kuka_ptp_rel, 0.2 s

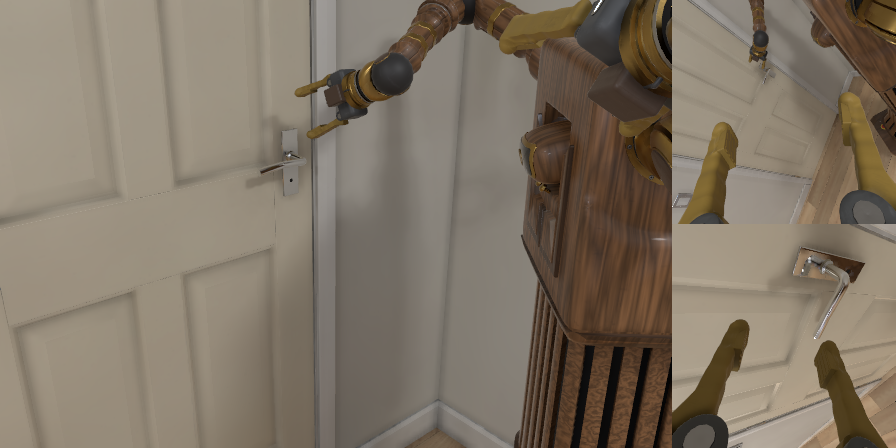R joints 128 53 45 129 36 88 30, 519 -352 1145, 75 -50 -43, -31 32 -90, 68. L joints 150 111 82 115 -22 -95 109, 221 365 1328, 17 -93 -32, -85 3 -53, 100. Torso joints 471. Camera 363 876 1403, 8 -93 -37, -100 -9 0

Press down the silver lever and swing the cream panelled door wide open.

R: PTP_REL {A1 -9.61, A2 -10.07, A3 -2.39, A4 -6.36, A5 -4.27, A6 7.41, A7 6.99}
R: GRIP(54.7)
L: PTP_REL {A1 -0.03, A2 -0.02, A3 0.02, A4 0.04, A5 0.00, A6 0.05, A7 0.01}
